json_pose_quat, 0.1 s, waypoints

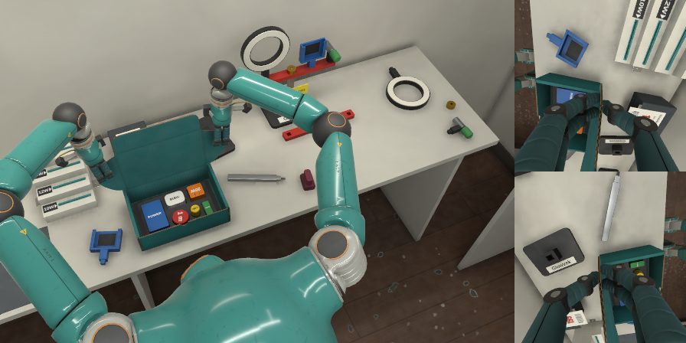R 569 -163 184, 1 10 -99, -98 18 1, 0, tips 0 -7 145, 12 7 147, -12 8 146. L 574 163 187, 2 -10 -99, 99 14 1, 0, tips 0 7 145, 12 -7 146, -12 -8 147. Base. Camera -327 101 1307, 54 -23 -81, -39 -92 0
{"right": {"position": [0.569, -0.163, 0.184], "rotation": [0.038, -0.641, 0.766, 0.036], "gripper": 0.000, "thumb": [0.000, -0.007, 0.145], "index": [0.012, 0.007, 0.147], "middle": [-0.012, 0.008, 0.146]}, "left": {"position": [0.574, 0.163, 0.187], "rotation": [0.041, 0.654, 0.755, -0.029], "gripper": 0.000, "thumb": [0.000, 0.007, 0.145], "index": [0.012, -0.007, 0.146], "middle": [-0.012, -0.008, 0.147]}, "base": [0.000, 0.000, 0.000]}

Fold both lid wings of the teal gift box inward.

{"right": {"position": [0.562, -0.160, 0.185], "rotation": [0.040, -0.585, 0.809, 0.034], "thumb": [0.000, 0.008, 0.137], "index": [0.012, -0.005, 0.141], "middle": [-0.012, -0.002, 0.141]}, "left": {"position": [0.568, 0.161, 0.187], "rotation": [0.044, 0.600, 0.798, -0.027], "thumb": [0.000, -0.005, 0.139], "index": [0.012, 0.001, 0.141], "middle": [-0.012, 0.003, 0.142]}}
